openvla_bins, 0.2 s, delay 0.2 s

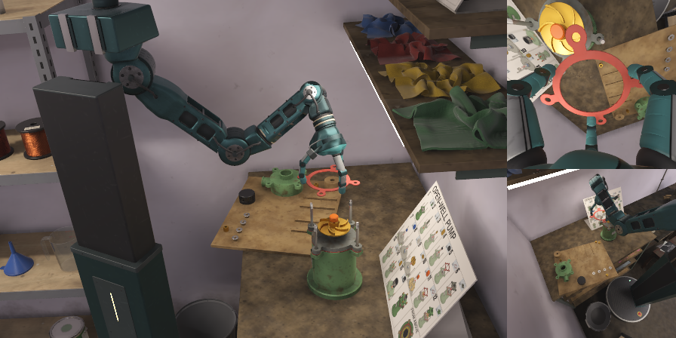R 212 27 1507, 8 88 48, -44 -40 81, 119, tips 0 -67 153, 59 34 153, -59 34 152. Base. Camera 1041, -8 -88 -47

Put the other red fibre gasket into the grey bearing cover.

133 139 106 130 151 142 180 128 128 128 128 128 128 128 128 128 128 128 128
